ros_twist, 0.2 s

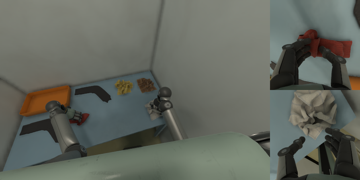R 423 -234 905, 1 1 -100, -57 -82 -1, 57, tips 0 -38 145, 23 37 147, 0 37 147, -23 37 147. L 472 416 832, -1 -16 -99, 4 99 -16, 24, tips 0 21 145, 23 -20 146, 0 -21 146, -23 -18 146. Base. Head -9 54. Camera 126 -11 1625, 57 -9 -81, -15 -99 0

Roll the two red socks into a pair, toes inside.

right_twist: {linear: {x: 0.000, y: 0.000, z: 0.000}, angular: {x: 0.00, y: 0.00, z: 0.00}}
right_gripper: {position: 0.057}
right_thumb: {thumb_x: 0.000, thumb_y: 0.000, thumb_z: 0.000}
right_index: {index_x: 0.000, index_y: 0.000, index_z: 0.000}
right_middle: {middle_x: 0.000, middle_y: 0.000, middle_z: 0.000}
right_ring: {ring_x: 0.000, ring_y: 0.000, ring_z: 0.000}
left_twist: {linear: {x: 0.000, y: -0.013, z: 0.073}, angular: {x: 0.40, y: -0.01, z: 0.00}}
left_gripper: {position: 0.040}
left_thumb: {thumb_x: 0.000, thumb_y: 0.010, thumb_z: 0.000}
left_index: {index_x: 0.000, index_y: -0.003, index_z: 0.000}
left_middle: {middle_x: 0.000, middle_y: -0.014, middle_z: -0.002}
left_ring: {ring_x: 0.000, ring_y: -0.009, ring_z: 0.000}
cmd_vel: {linear: {x: 0.000, y: 0.000}, angular: {z: 0.00}}
head: {pan: 0.00, tilt: 0.00}
